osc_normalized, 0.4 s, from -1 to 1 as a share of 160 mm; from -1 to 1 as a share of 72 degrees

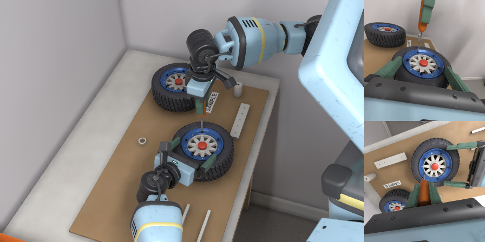R 570 -67 186, 1 1 -100, -27 96 0, 23. L 537 15 98, 10 -96 -27, -99 -11 0, 110. Base. Camera 43 627 1078, 45 -51 -74, -78 -63 -4

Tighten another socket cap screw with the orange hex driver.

[0.011, 0.004, 0.044, 0.000, -0.004, 0.108, 0.77, 0.000, 0.000, 0.000, 0.000, 0.000, 0.000, -0.99, 0.000, 0.000, 0.000]
